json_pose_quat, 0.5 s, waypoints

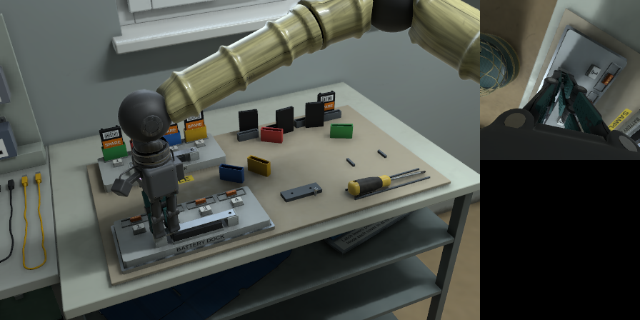R 730 177 76, 0 0 -100, 98 -18 0, 8. Base. Camera 71 503 667, 66 -52 -54, -64 -76 -5
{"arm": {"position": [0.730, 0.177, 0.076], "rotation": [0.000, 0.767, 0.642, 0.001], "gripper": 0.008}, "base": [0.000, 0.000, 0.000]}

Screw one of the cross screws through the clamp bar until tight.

{"arm": {"position": [0.721, 0.184, 0.076], "rotation": [0.000, 0.984, 0.178, 0.000], "gripper": 0.000}, "base": [0.000, 0.000, 0.001]}
